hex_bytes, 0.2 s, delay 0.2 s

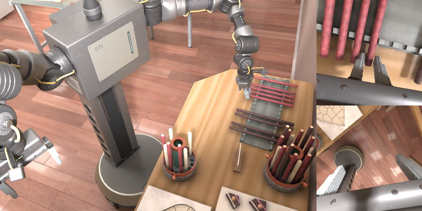R -358 565 323, 0 100 0, -70 0 -71, 110. L 358 988 962, 22 97 -11, -44 0 -90, 21. Base. Camera 1813, -7 73 68, 100 10 0

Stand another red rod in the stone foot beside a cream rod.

800800800800800800000800800800800800800FFF800800800
